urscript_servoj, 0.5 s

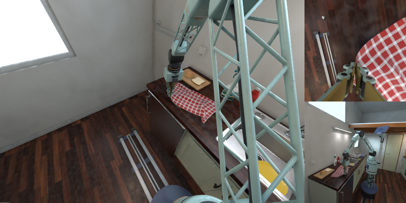R joints -24 45 101 0 33 -8, 755 315 233, 1 0 -100, 53 -85 0, 2. Torso joints 220. Base. Head 19 48. Camera 54 235 908, 63 22 -75, 32 -95 0
servoj([-0.4111, 0.7833, 1.7699, -0.0067, 0.5830, -0.1399])
rq_move(252)
set_torso([0.220])
set_base([0.000, 0.000, 0.0000])
set_head([0.3293, 0.8444])

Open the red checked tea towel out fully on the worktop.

servoj([-0.4892, 0.8249, 1.6102, -0.0006, 0.7042, 0.1658])
set_base([0.000, 0.000, -0.0001])
